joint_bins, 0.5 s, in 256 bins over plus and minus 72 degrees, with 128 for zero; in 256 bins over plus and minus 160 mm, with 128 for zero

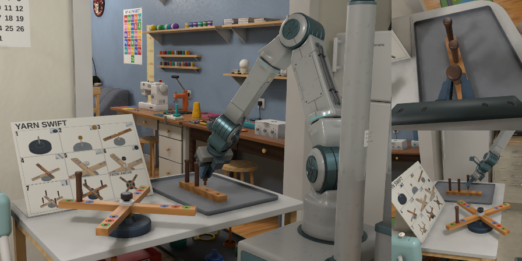R joints 32 27 35 127 66 -23 117, 586 -50 922, 60 -16 -78, -25 -97 0, 15. Torso joints 497. Camera -580 978 1310, 75 -64 -15, -64 -76 1

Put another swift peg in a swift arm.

116 120 134 127 149 138 100 0 128
